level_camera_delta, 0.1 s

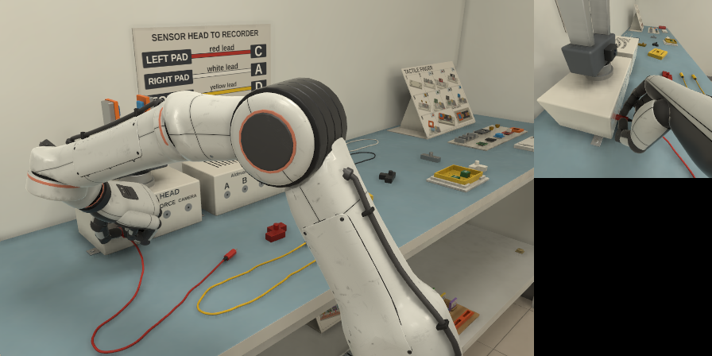R -308 444 856, -31 86 40, 79 0 62, 0, tips 22 52 154, 26 78 158, 9 64 89, -15 61 80, -31 59 72. Base. Camera 488, 0 35 94, 100 1 0

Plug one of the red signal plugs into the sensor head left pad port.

R501501499500500500500t504517491i503482489m500501498r500501498l500501499 B500500500
